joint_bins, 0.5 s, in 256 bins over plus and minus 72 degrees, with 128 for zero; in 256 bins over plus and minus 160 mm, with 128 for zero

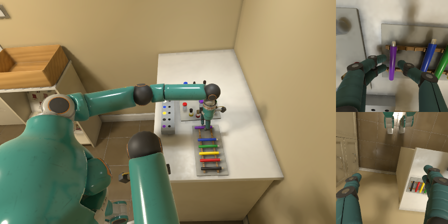R joints 117 58 -71 122 115 -91 1, 337 -79 1079, 0 0 -100, 0 100 0, 126, tips 0 -75 146, 12 74 147, -12 74 147. L joints 78 38 -43 45 63 -94 95, 622 284 839, -5 2 -100, -20 -98 -1, 22, tips 0 20 145, 12 -19 146, -12 -18 146. Torso joints 461. Base. Camera 367 -309 1670, 8 66 -75, 98 -20 -7

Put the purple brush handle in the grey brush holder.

128 128 128 128 128 128 128 255 128 128 128 128 128 128 128 128 128 128 127 128 126 128 129 127 21 128 123 128 128 134 128 128 133 128 128 128 128 128
